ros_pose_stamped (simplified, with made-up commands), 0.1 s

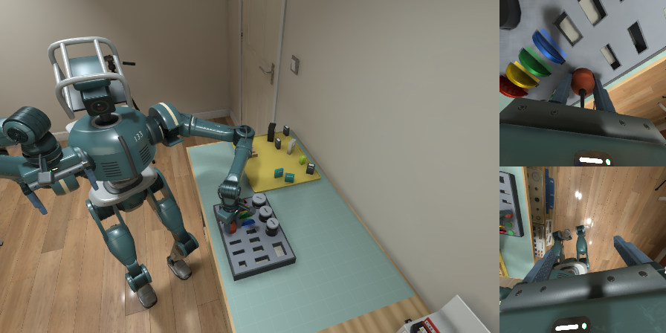R 355 -218 455, 0 0 -100, 0 -100 0, 110. L 462 208 61, 0 0 -100, 23 -97 0, 40. Base. Camera 1002 -220 984, -54 52 -66, 68 73 2
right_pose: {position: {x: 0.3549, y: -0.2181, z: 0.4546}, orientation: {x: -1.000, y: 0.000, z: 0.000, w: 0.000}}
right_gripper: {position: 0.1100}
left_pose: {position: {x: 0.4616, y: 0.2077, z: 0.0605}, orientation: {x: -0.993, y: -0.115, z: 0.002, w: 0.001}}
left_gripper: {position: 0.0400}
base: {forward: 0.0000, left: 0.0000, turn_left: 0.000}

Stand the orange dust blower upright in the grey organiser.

left_pose: {position: {x: 0.4616, y: 0.2076, z: 0.0545}, orientation: {x: -0.993, y: -0.115, z: 0.002, w: 0.001}}
left_gripper: {position: 0.0348}
base: {forward: -0.0001, left: 0.0000, turn_left: 0.000}
